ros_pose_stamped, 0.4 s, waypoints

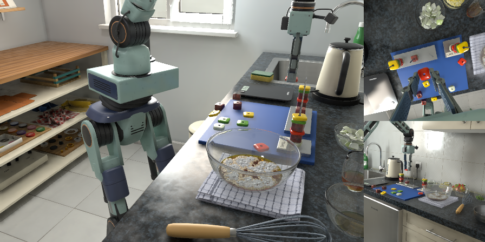R 510 258 182, 0 -1 -100, 43 -90 0, 34. Base. Camera 966 -628 442, -67 62 -41, 68 73 0
pose: {position: {x: 0.5103, y: 0.2579, z: 0.1820}, orientation: {x: 0.975, y: 0.222, z: -0.002, w: 0.002}}
gripper: {position: 0.0336}
base: {forward: 0.0000, left: 0.0000, turn_left: 0.000}

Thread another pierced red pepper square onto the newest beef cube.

pose: {position: {x: 0.5314, y: 0.3069, z: 0.1797}, orientation: {x: 0.976, y: 0.216, z: 0.001, w: 0.000}}
gripper: {position: 0.0314}
